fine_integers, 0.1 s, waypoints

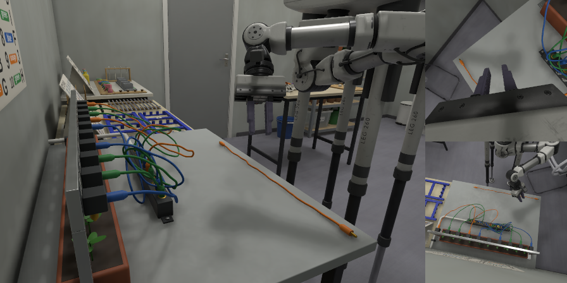R 597 215 198, 24 50 -83, 90 -43 0, 26. Base. Camera 950 687 370, -42 -84 -33, -90 44 3
59654,21520,19821,-23202,-14613,-7061,2553,0,0,0

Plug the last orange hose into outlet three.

55853,27478,19023,-21760,-16180,-6515,2553,43,-3,0
